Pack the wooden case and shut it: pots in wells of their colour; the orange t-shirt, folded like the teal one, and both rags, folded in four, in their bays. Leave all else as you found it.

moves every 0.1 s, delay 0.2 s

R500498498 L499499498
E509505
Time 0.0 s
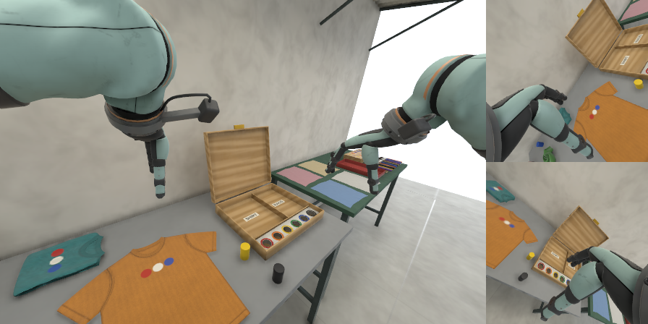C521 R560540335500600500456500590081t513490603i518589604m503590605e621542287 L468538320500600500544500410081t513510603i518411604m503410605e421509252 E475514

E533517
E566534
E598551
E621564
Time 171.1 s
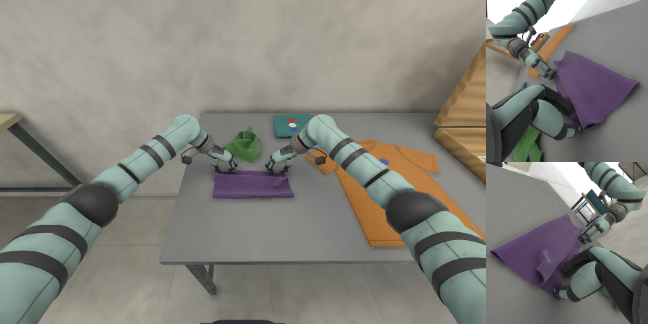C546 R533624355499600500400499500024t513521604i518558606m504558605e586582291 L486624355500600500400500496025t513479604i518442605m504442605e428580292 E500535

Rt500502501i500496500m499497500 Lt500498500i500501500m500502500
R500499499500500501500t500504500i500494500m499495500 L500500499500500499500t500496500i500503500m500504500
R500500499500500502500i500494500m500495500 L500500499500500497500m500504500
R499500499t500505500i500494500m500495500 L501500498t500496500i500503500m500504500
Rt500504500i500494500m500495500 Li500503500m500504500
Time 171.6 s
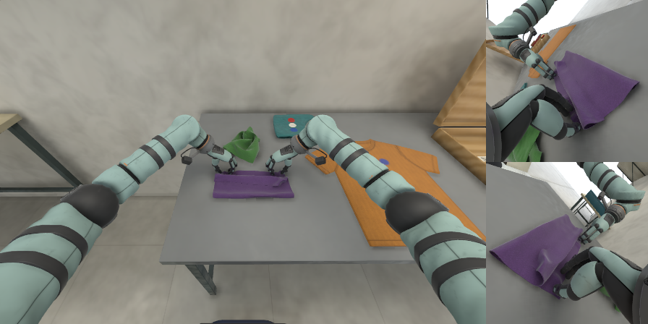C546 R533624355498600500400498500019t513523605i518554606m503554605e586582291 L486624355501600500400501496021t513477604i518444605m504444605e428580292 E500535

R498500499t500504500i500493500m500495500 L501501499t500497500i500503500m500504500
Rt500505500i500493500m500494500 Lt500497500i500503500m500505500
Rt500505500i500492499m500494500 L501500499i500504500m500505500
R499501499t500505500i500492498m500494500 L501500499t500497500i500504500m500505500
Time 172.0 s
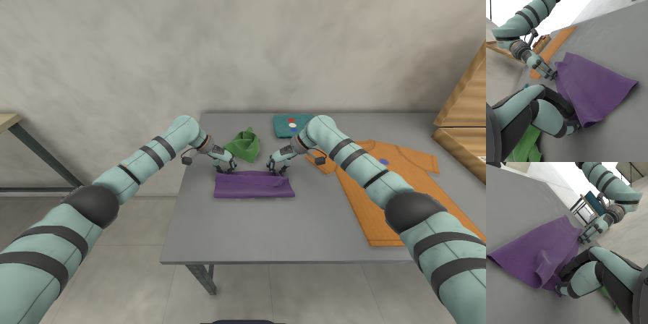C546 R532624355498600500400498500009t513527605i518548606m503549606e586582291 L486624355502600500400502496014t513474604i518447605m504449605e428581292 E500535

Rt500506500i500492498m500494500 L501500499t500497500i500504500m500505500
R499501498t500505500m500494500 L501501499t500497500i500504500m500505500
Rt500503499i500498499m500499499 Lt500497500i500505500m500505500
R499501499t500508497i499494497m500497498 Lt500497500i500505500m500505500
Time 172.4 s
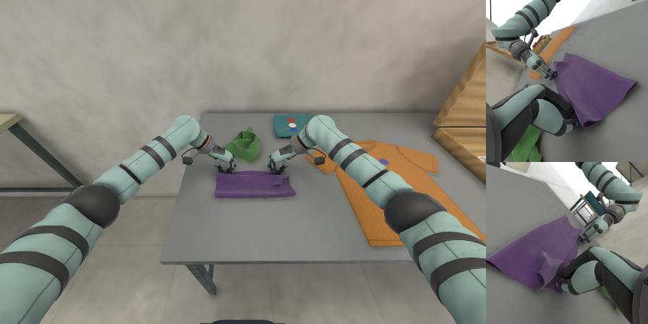C546 R532624355497600500400497500000t513531605i518543606m503542606e586582291 L487624355503600500400503496006t512471604i518451605m504455605e428581292 E500535

Rt501513495i498490496m501495497 L499500499t500497501i500506500m500505500
R500500499t501514495 Lt500496501i500506500
Lt500496500i500507498
Lt500493500
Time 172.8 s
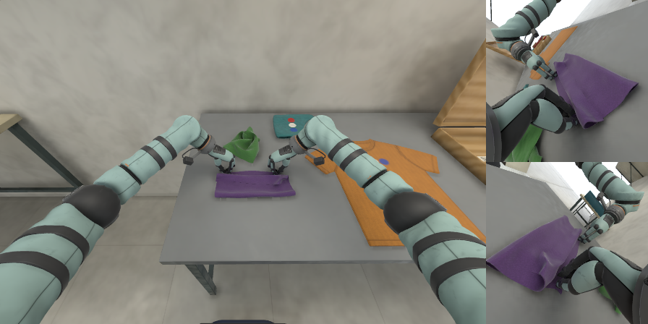C546 R532624355498600500400498500000t513532605i518543606m503540605e586582291 L487624355503600500400503496000t513468605i518455606m504461606e429581292 E500535

Lt500492499i499502499
Lt500494498i499504499m500502499
Lt501489496i498509497m500504498
Lt502485495i499513496m500505498
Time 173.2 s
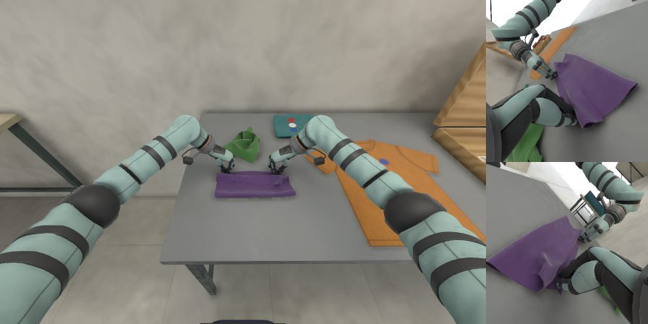C546 R532624355497600500400497500000t512532605i517543606m504540605e586582291 L487624355503600501400503496000t512466606i518455606m504461606e429581292 E500535

Lm500504497
Lt502484495
Lm501503498
hold
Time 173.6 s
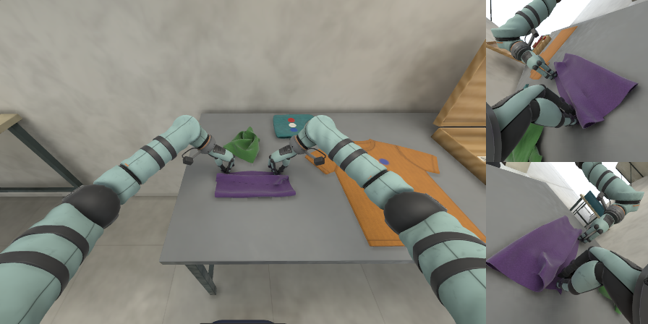C546 R532624355497600500400497500000t512532605i517543606m504540605e586582291 L487624355503600500400503496000t512465605i520457606m503463605e428581292 E500535

hold
R500498498 L499498499
R499495498 L498495498
R499490497 L497490497
R499485496500501500500 L497485495
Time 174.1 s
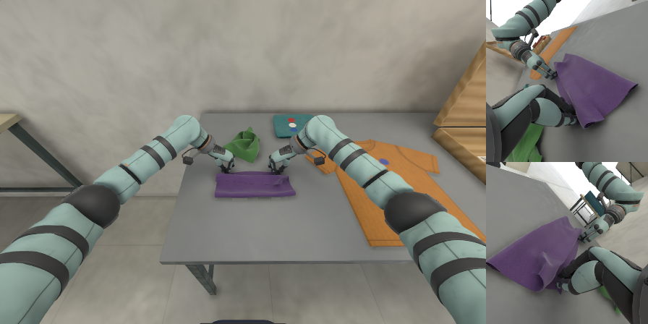C546 R532624355498600500400498500000t512531605i517543606m504540605e586582291 L487624355503600500400503496000t512465605i521457606m504462605e428581292 E500535

R499482495 L497482495500500501500
R499482495 L497482495
R499483496500501499500 L498483495
R499483496 L497483496
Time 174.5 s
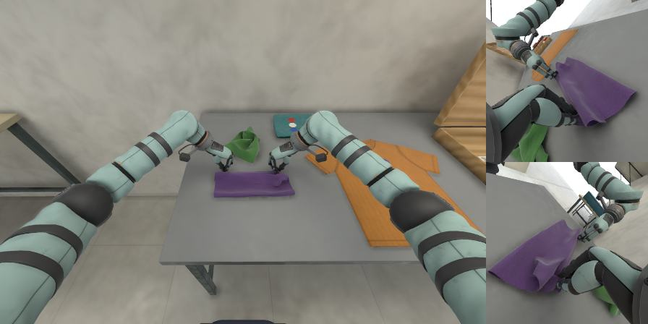C547 R531619353498600500400498501000t512531605i517543606m504540605e588580291 L486619353502600500400502496000t512464605i521457606m504462605e425579292 E500535

R499482496 L497483496500500501500
R499482496 L497483496
R499483495500501499500 L497483495
R499485495 L497484496
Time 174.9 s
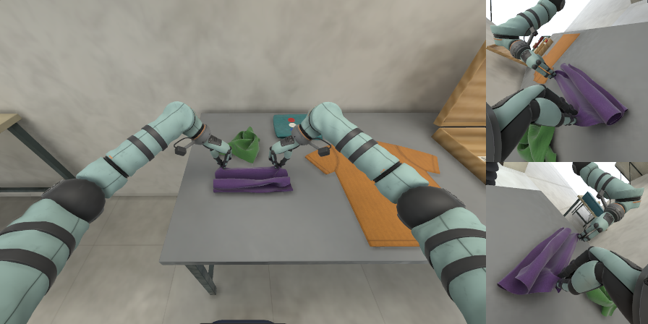C547 R531612352499600500400499502000t512532605i517543606m504540605e590577291 L485612352501600500400501496000t512464605i521457606m504462605e422576292 E500535

R499488497 L498488497500500501500i496511496
R500492498 L499492497
hold
R500498499 L499498499
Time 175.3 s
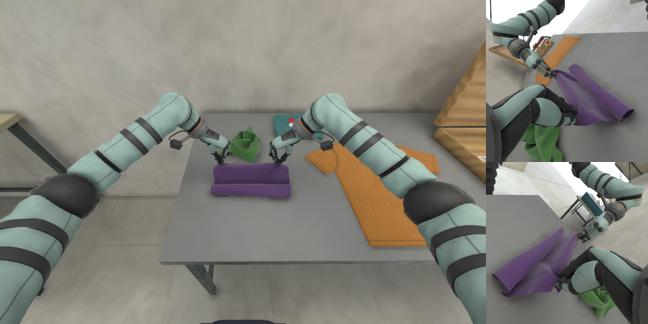C546 R531606351499600500400499503000t512532605i517543606m504540605e592574292 L484606351500600501400500496000t512464605i521457606m504462605e420573293 E500535

R500498499
hold
L500498498
R500494498 L500494498
R500489498 L499489498
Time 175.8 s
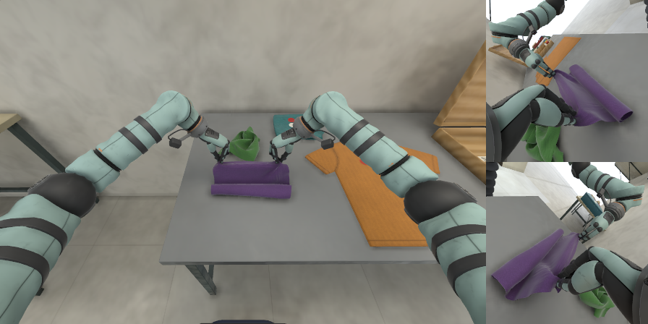C546 R531605351499600500400499503000t512532605i517543606m504540605e592574292 L484605351500600500400500496000t511465605i518457606m504462606e420572292 E500535

R500481498 L499481498
R499474498 L499474498
R499471497 L498471497
R500469497500501500500 L498470497
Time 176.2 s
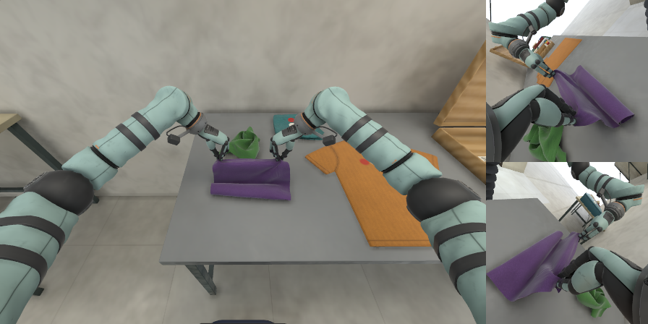C547 R530600350499600500400499503000t512532605i517543606m504540605e592572292 L484601350500600500400500496000t511465605i518457606m504462606e420570293 E500535

R500469497 L498469497
R499470497 L499469497
R500469497 L499469497
R500469497 L498470497
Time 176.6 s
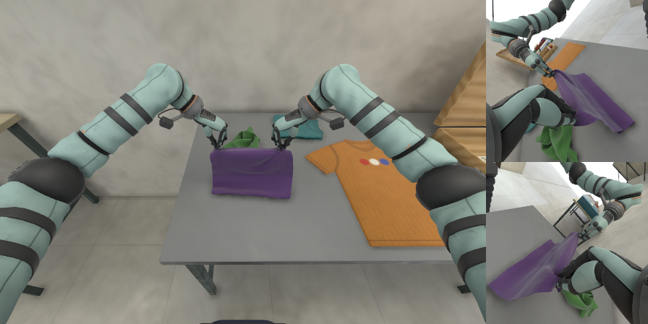C546 R530588350499600500400499504000t512532605i517543606m504540605e593564294 L483588350500600501400500496000t511465605i518457606m504462606e418563294 E500535

R500470497500500499500 L498469497
R500470498 L499469497
R500469497 L499469497499501500500
R500469497 L498469498
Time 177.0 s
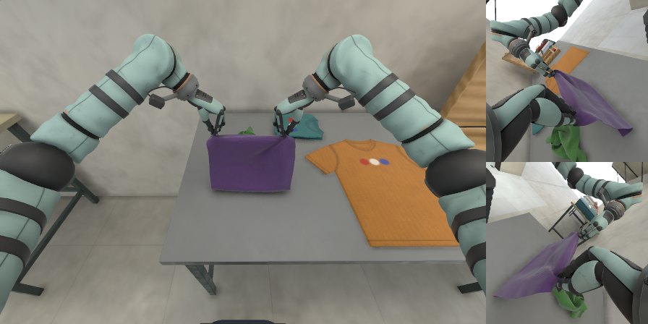C546 R530575349500600500400500504000t512532605i517543606m504540605e593556295 L483575349500600500400500496000t511465605i518457606m504462606e419555295 E500535

R500471497 L498471497
R499473497 L499473497
R499479498 L499479498
R500486498 L499487498
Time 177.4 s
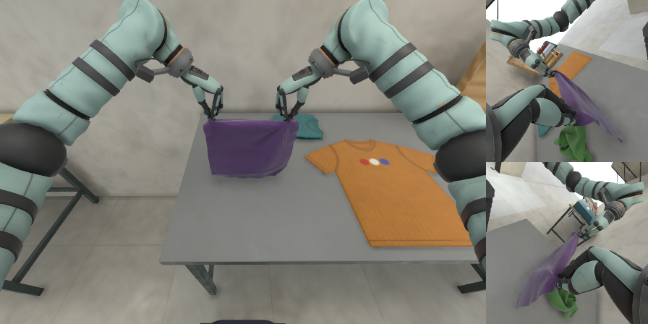C546 R530562348500600500400500504000t512532605i517543606m504540605e591548296 L482562348500600499400500497000t511465605i518457606m504462606e420547296 E500535

R500493498 L499493498
hold
hold
hold
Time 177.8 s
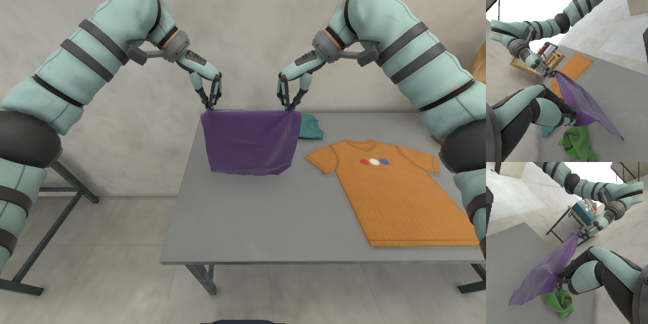C546 R530555348500600500400500504000t512532605i517543606m504540605e590544297 L482555348500600499400500497000t511465605i518457606m504462606e421543296 E500535

hold
hold
hold
hold
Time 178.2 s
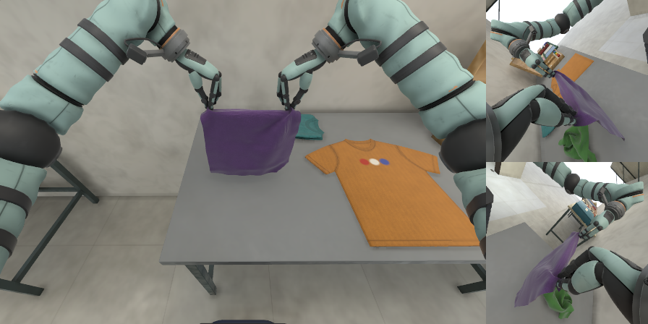C547 R530555348500600500400500504000t512532605i517543606m504540605e590544297 L482555348500600499400500497000t511465605i518457606m504462606e421543296 E500535

hold
hold
hold
hold
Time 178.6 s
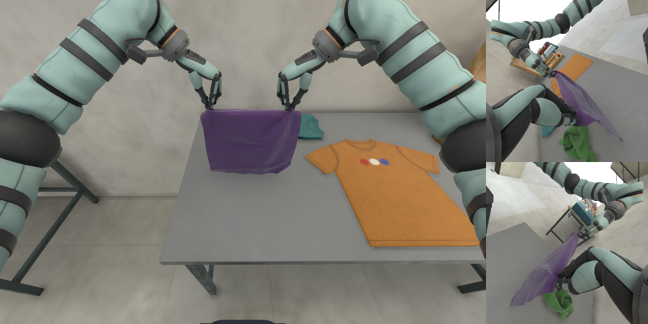C546 R530555348500600500400500504000t512532605i517543606m504540605e590544297 L482555348500600499400500497000t511465605i518457606m504462606e421543296 E500535

hold
hold
hold
hold
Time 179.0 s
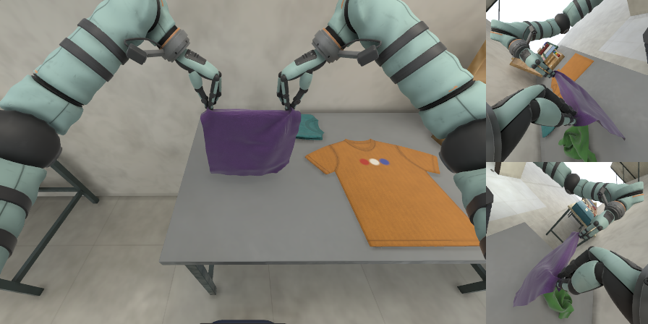C546 R530555348500600500400500504000t512532605i517543606m504540605e590544297 L482555348500600499400500497000t511465605i518457606m504462606e421543296 E500535

hold
hold
hold
hold
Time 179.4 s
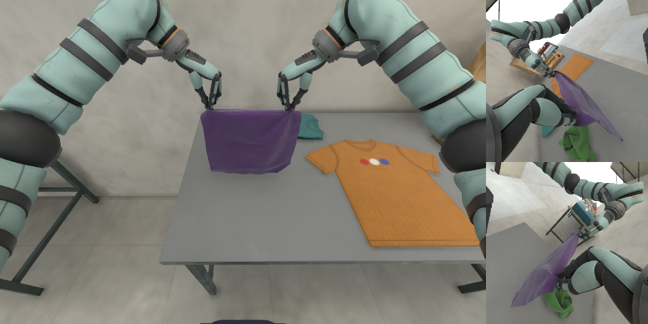C546 R530555348500600500400500504000t512532605i517543606m504540605e590544297 L482555348500600499400500497000t511465605i518457606m504462606e421543296 E500535

hold
hold
hold
hold
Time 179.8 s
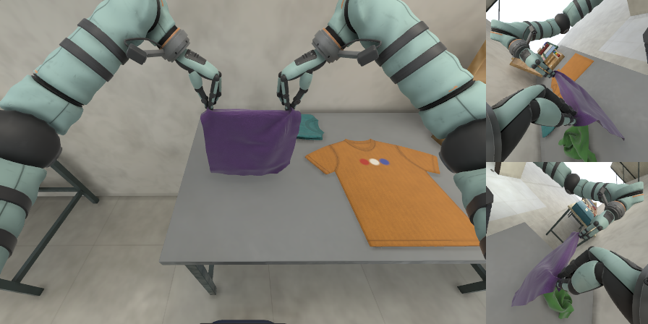C546 R530555348500600500400500504000t512532605i517543606m504540605e590544297 L482555348500600499400500497000t511465605i518457606m504462606e421543296 E500535

hold
hold
hold
hold
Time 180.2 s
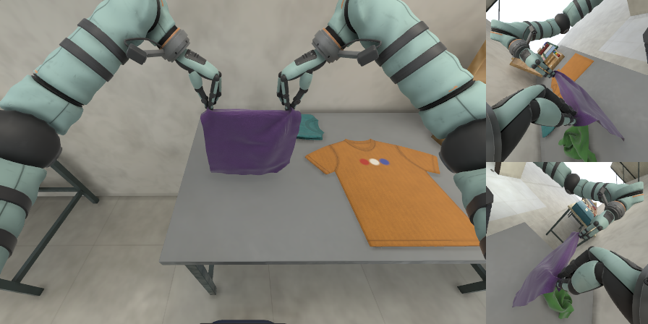C546 R530555348500600500400500504000t512532605i517543606m504540605e590544297 L482555348500600499400500497000t511465605i518457606m504462606e421543296 E500535

hold
R501502499 L500503499
R501506499 L500506498501500500500
R500509498 L499509498
R500511498 L499511498
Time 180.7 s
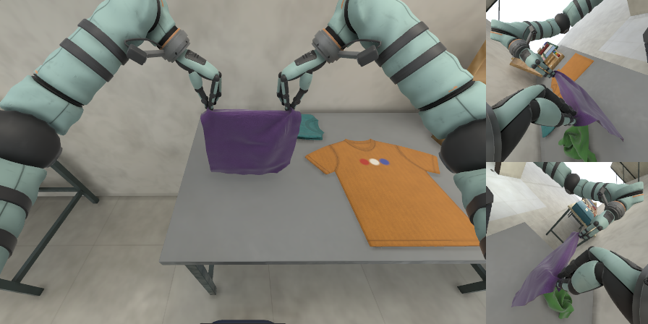C546 R530556348500600500400500504000t512532605i517543606m504540605e590544297 L482556348500600499400500497000t511465605i518457606m504462606e421543296 E500535

R501513497 L500513498
R501513496 L500514497
R501513495 L500513494
R500512493 L499512492
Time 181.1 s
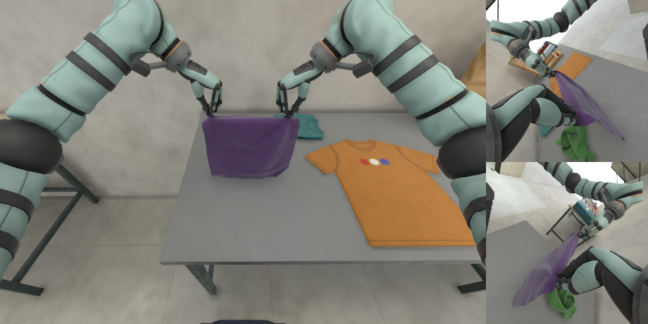C546 R530561348500600500400500504000t512532605i517543606m504540605e592548296 L482561348500600500400500497000t511465605i518457606m504462606e420546296 E500535

R500510489 L499510490
R500509487 L499509487
R500509486 L499509486
R500509485 L499509486
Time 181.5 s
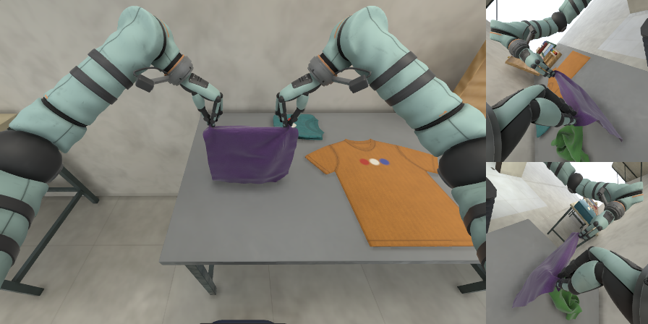C547 R530566345500600500400500504000t512532605i517543606m504540605e595552295 L482566345500600500400500497000t511465605i518457606m504462606e417551295 E500535

R501510485 L499510485
R501512484 L500512484
R500513483 L500514483
R500514483 L499514482500500500500
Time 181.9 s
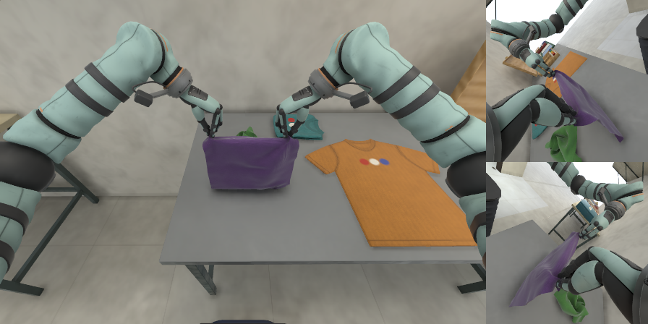C546 R530571339500600500400500504000t512532605i517543606m504540605e599555292 L482571339500600501400500496000t511465605i518457606m504462606e412554293 E500535

R500514483 L499514482
R500514483 L499515483
R500515482 L499515483
R500515482 L500515482
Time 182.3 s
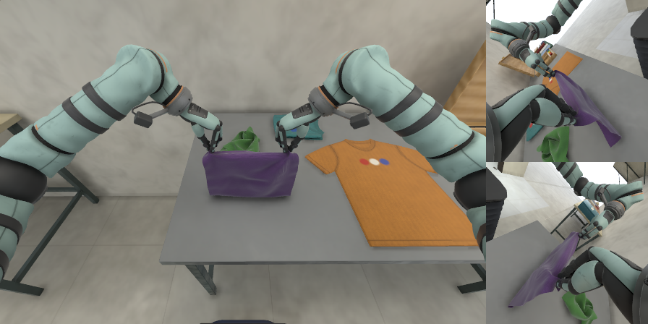C546 R530577332500600500400500504000t512532605i517543606m504540605e604560289 L482577332500600501400500496000t511465605i518457606m504462606e407559290 E500535

R500515482 L500515482
R501515483 L499515483
R500514482 L499515482
R500514482 L499514482
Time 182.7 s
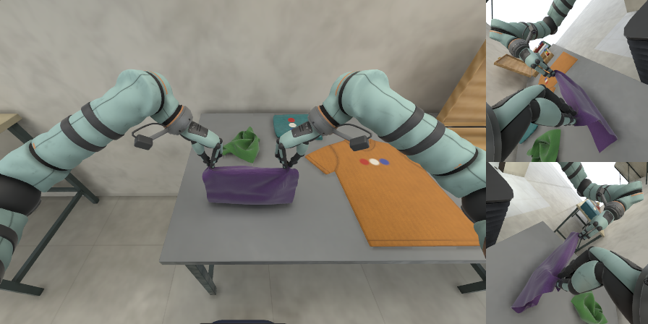C546 R530584325500600500400500504000t512532605i517543606m504540605e608564286 L482584325500600501400500496000t511465605i518457606m504462606e403564286 E500535

R500515482 L499514482
R500515482 L500515482
R500514483 L500515483
R500514483 L499514483
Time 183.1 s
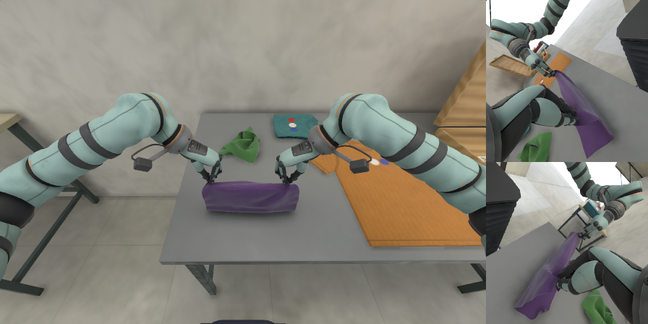C546 R530591318500600500400500504000t512532605i517543606m504540605e611569282 L482591318500600501400500496000t511465605i518457606m504462606e400568283 E500535

R500513484 L499513484
R500512485 L500512485
R500510488 L500510488
R501507491e501510495 L500507490
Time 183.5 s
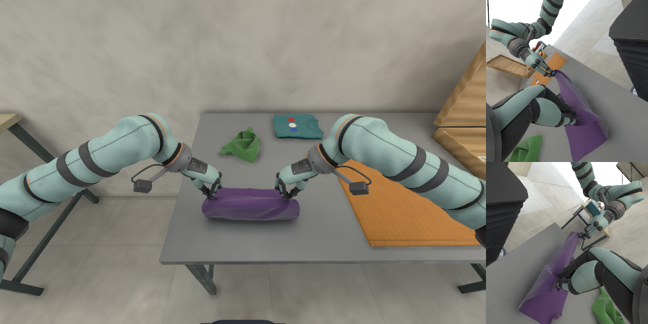C546 R530597311500600500400500504000t512532605i517543606m504540605e614573278 L482597311500600501400500496000t511465605i518457606m504462606e397572279 E500535

R501503494 L499504494
R500500497 L499501497
hold
hold
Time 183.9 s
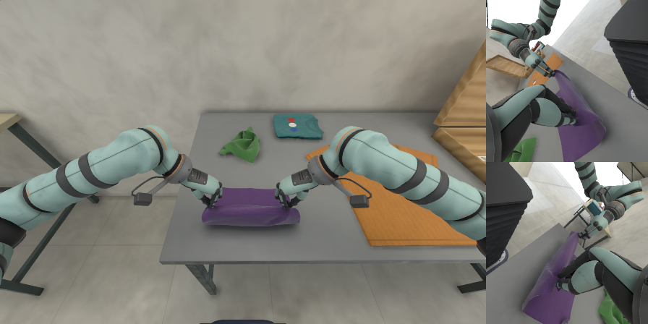C546 R530600308500600500400500504000t512532605i517543606m504540605e615576276 L482601308500600501400500496000t511465605i518457606m504462606e396575277 E500535

hold
R500500502 L500500502
R501501507 L500501506
R501502511 L500501510
R501502513 L501502513
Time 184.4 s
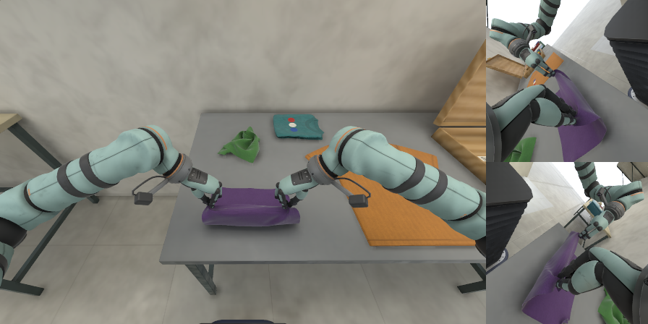C546 R530601308500600500400500504000t512532605i517543606m504540605e614576276 L482601308500600500400500496000t511465605i518457606m504462606e396575278 E500535

R501502515 L501503514
R501503516 L501503515
R501504516 L501503516
R501505516501499500500 L500504516
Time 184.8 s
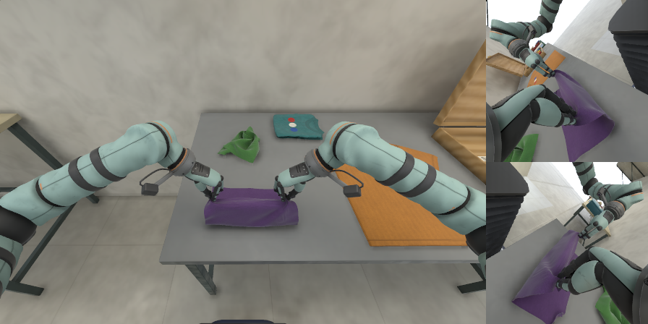C546 R530602314500600500400500504000t512532605i517543606m504540605e612576277 L482602314500600500400500496000t511465605i518457606m504462606e399575279 E500535

R501507515 L500507515500500500500
R501508515 L501509514
R501509514 L500510514
R500510513 L500511513
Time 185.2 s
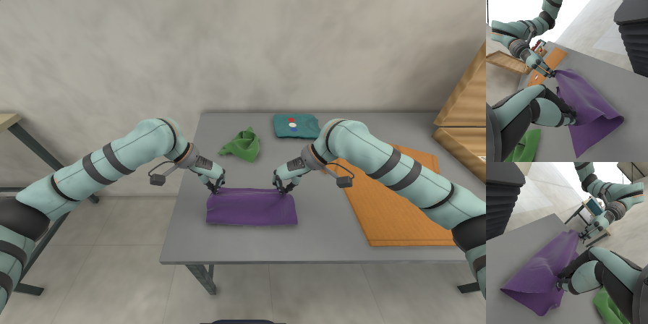C546 R530605321500600500400500503000t512532605i517543606m504540605e609578280 L483605321500600500400500496000t511465605i518457606m504462606e402576281 E500535

R501511513 L500511513
R501511513 L500511512
R501511511 L500511511
R500510509 L500511510
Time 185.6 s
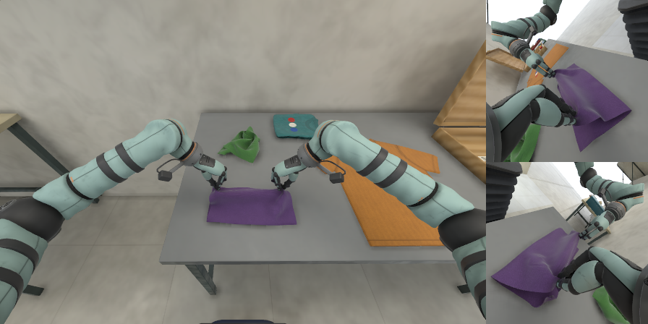C547 R531611329500600500400500503000t512532605i517543606m504540605e606580281 L483610329500600499400500496000t511465605i518457606m504462606e406579283 E500535

R500510507 L500511508
R501510505 L500511506
R501510504 L500510505
R501509503 L500510505
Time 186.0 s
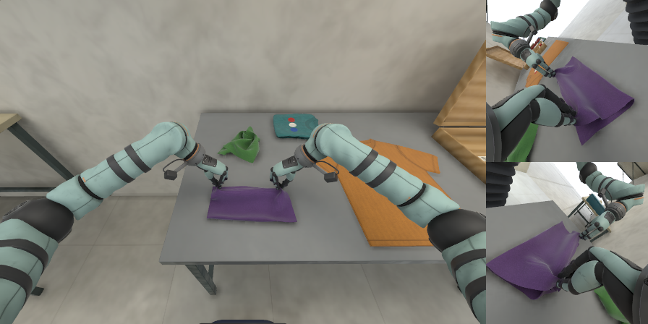C547 R531616333500600500400500503000t512532605i517543606m504540605e603583282 L483616333500600500400500496000t511465605i518457606m504462606e409581284 E500535

R500508503 L500509504
R500508502 L500508504
R501506502 L500506503
R501504501 L500504502
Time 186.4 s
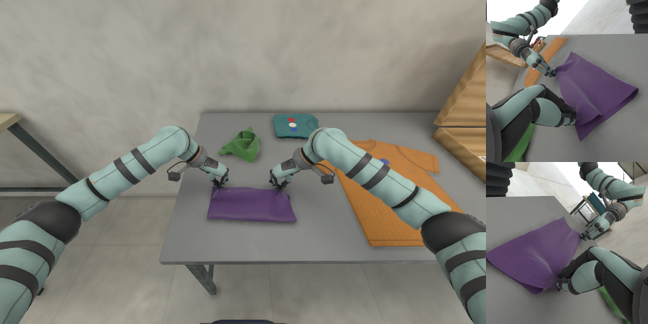C547 R531620335500600500400500503000t512532605i517543606m504540605e601585282 L483620336500600500400500496000t511465605i518457606m504462606e411583284 E500535

R500502500
hold
hold
hold
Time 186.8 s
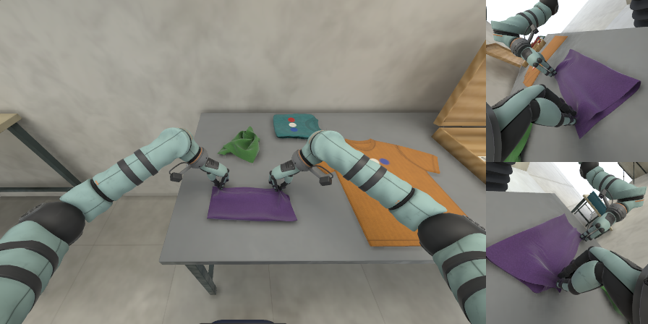C547 R531622335500600500400500503000t513532605i517543606m504540605e600586282 L483622337500600500400500496000t511465605i518457606m504462606e412584284 E500535

Rt501511497i500491497m500498499 Lt503489496i499508497m500502498
Rt501501499i501502500m499508501 Lt502500499i499498500m499492501
Rt500490499i500513500m499516500 Lt502514500i499486500m500481501
Rt500486500i499514500m500519500 Li500482500m499482501
Rt499486500i499517499 L500499499t502517499i499482499m501488499
R500498499t500492500i500511499m500509500 Lt500510499i500490499m500492499
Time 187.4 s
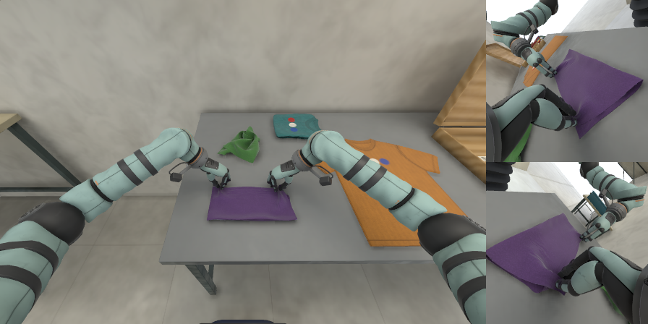C547 R531622336500600500400500503008t513528604i518548607m503549605e600586282 L483622337500600500400500496006t512470605i518452607m503451606e412584284 E500535

Ri500505499 Lt500505499
Lm500496500
Li500501500
hold
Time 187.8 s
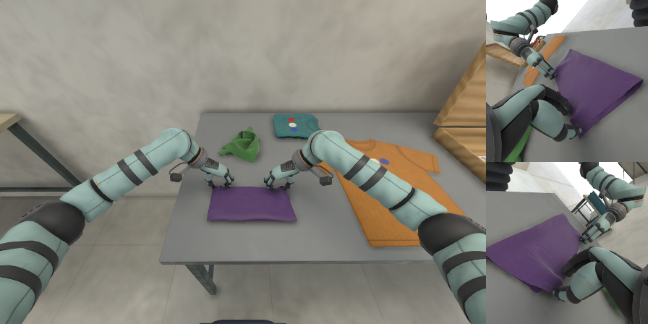C547 R531622336500600500400500503031t513518604i517561605m503561605e600586282 L483622337500600500400500496030t513482604i518438605m503440605e412584284 E500535

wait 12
R500493498 L500493499
R500488497 L500488499
R498484495 L501484498
R496483493 L504483498
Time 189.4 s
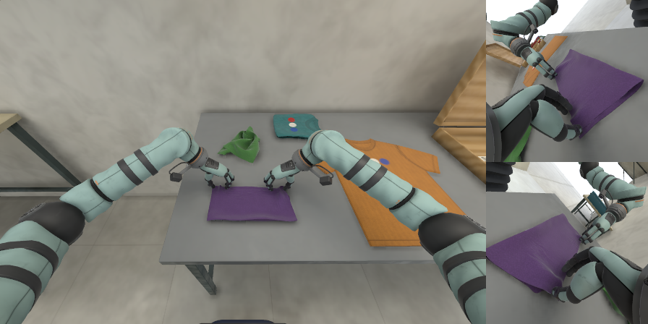C547 R531621335500600500400500503031t513517604i517561605m503562605e601585282 L483621337500600500400500496031t513482604i518439605m503439605e412584284 E500535

R492486489 L509486499
R487490485 L514490499
R483494482 L518494498500501500500
R481497480499499500500 L521497498
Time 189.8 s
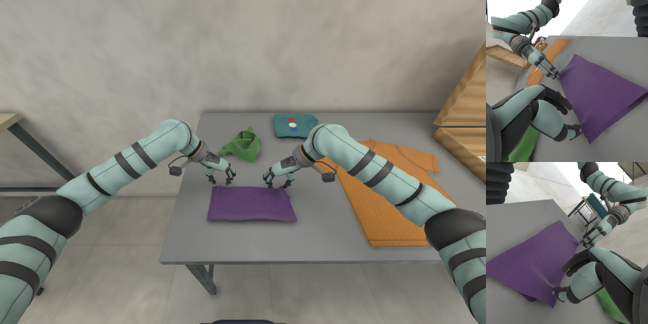C546 R529615333500600501400500503031t513517604i517561605m503562605e602583282 L485615337500600500400500496031t513482604i518439605m503439605e413581286 E500535

R481498480e493507501 L521498498500501500500
R480498480500499501500 L521498497
R480498479500499501500 L521498497501501499500
R481498480500499500500 L521498498
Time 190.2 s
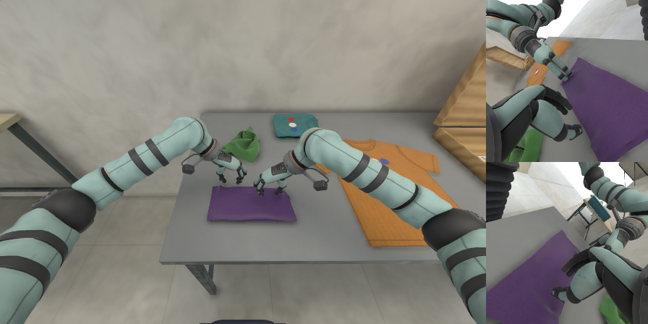C547 R522614325500600500400500502031t513517604i517561605m503562605e601584283 L493614337500600500400500498031t513482604i518439605m503439605e419580289 E500535

R481499481 L521498498500501500500
R482500482 L519500498
R487502486500499500500 L514503498
R492506491 L509505498
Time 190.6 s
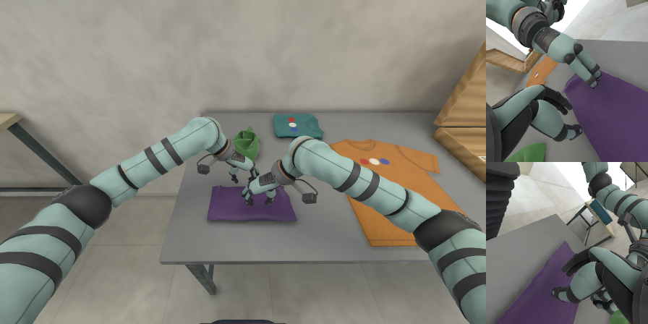C547 R513614316500600500400500501031t513517604i517561605m503562605e598586283 L504614336500600500400500499031t513482604i518439605m503439605e426580292 E500535

R495509494 L504508498
R498510497 L501511499
R500510499 L500511499
R500510499 L499509499
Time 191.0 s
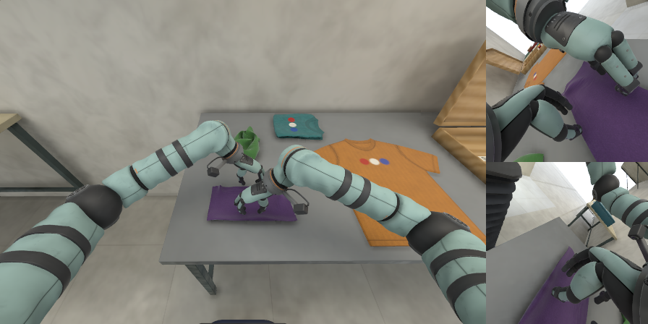C547 R509617312500600500400500500031t513517604i517561605m503562605e596588283 L508617336500600500400500499031t513482604i518439605m503439605e429581292 E500535

R500507499 L499507499
R500505499 L500504499
L500501499
hold
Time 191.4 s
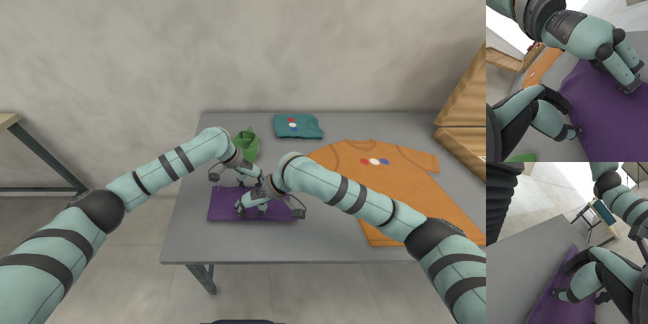C547 R509622311500600500400500500031t513517604i517561605m503562605e595591282 L508622336500600500400500499031t513482604i518439605m503439605e430584291 E500535

hold
hold
R499500499 L500500499
hold
R500500499
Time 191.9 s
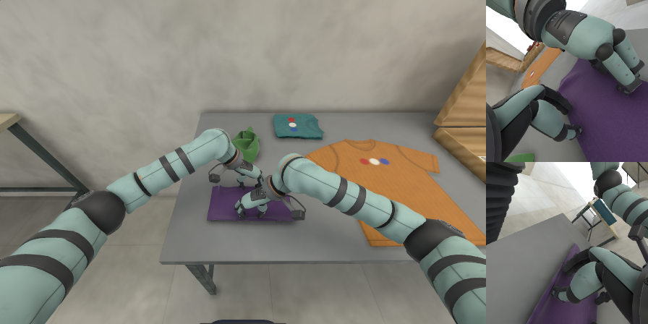C547 R509623312500600500400500500031t513517604i517561605m503562605e595591281 L508622336500600500400500499031t513482604i518439605m503439605e430584291 E500535

L499499498
R500500499 L499500498
L500500499
hold
